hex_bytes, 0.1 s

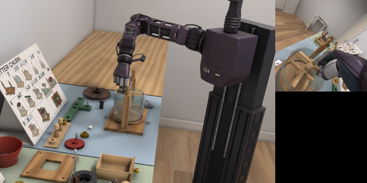R -4 570 1381, -2 99 -10, -9 -10 -99, 3, tips 12 31 104, 20 47 105, 5 47 105, -9 35 47, -18 35 43. Base. Camera 710, 4 38 92, 99 -10 0

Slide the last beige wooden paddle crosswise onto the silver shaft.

8037FE847800800800FFF800800800800800800800800800800800800800800800800800800
